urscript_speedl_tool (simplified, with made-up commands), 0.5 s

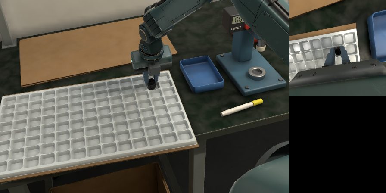R -27 703 933, -6 94 33, 98 -2 22, 19. Camera 1525, -4 64 77, 100 6 0

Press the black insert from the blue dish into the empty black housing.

speedl(in_tool([0.015, -0.001, -0.028, 0.03, 0.05, -0.01]), a=5)
rq_move(255)
